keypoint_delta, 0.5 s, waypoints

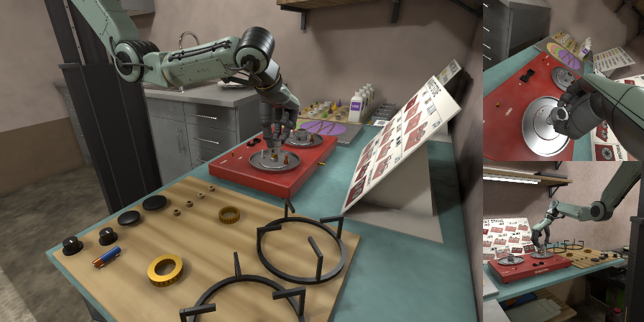R 84 247 661, -2 100 0, 63 2 78, 28, tips 20 32 148, 31 79 150, 8 79 150, -13 52 67. Base. Camera 373, -2 43 90, 100 4 0

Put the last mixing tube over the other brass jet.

R496512500516501514497499490t501509498i499494499m500497499r500500500 B500500500
